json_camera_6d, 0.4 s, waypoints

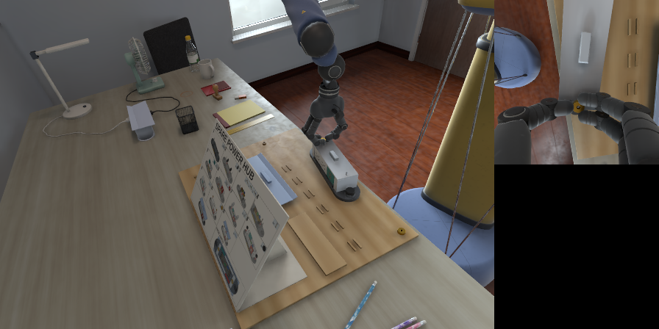R 268 -82 1007, 8 77 64, -97 21 -13, 6, tips 0 -16 158, 15 11 159, -15 14 160. Camera 707, -13 -75 -65
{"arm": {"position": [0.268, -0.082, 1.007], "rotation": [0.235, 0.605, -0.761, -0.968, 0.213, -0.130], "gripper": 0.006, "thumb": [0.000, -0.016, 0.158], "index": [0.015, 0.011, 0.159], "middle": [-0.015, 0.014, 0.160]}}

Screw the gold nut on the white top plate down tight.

{"arm": {"position": [0.266, -0.082, 1.007], "rotation": [0.239, 0.606, -0.759, -0.968, 0.215, -0.133], "gripper": 0.015, "thumb": [0.000, -0.020, 0.158], "index": [0.015, 0.019, 0.160], "middle": [-0.015, 0.019, 0.160]}}
